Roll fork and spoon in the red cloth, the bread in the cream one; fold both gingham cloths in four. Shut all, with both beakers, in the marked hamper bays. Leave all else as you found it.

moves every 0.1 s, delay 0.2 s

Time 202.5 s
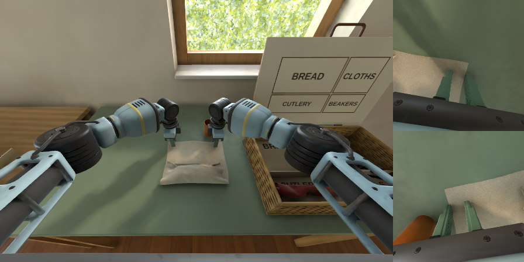C545 R524636363500600500501500400024e571568303 L473635364500600501498499600024e427567302 E500545

hold
hold
R500501500 L500502500
R500503500 L500503500
R500504500 L500504500
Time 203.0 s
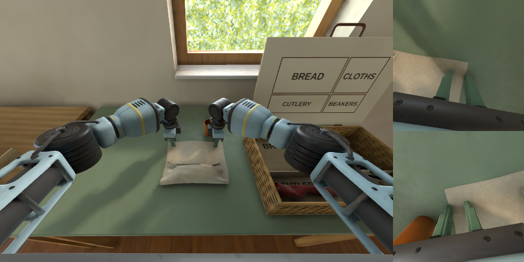C545 R524636363500600500501500400024e571568303 L473635363500600501498499600024e427567302 E500545

R500504501500500500493 L500504500500500500493
hold
hold
R500504499500500500497
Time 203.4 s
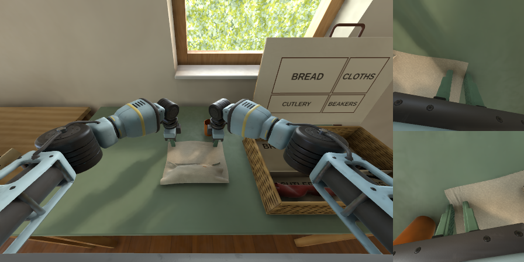C545 R524636363500600500501500400017e571568303 L473635364500600501499499600017e427567303 E500545

hold
hold
R500504500499499500496 L500503500500500501493
hold
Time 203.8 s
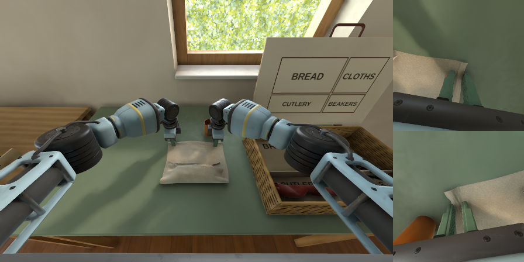C545 R524636363500600501501501400015e571568303 L473635364500600501499499600017e427567303 E500545

R501504500499500500497
hold
hold
hold
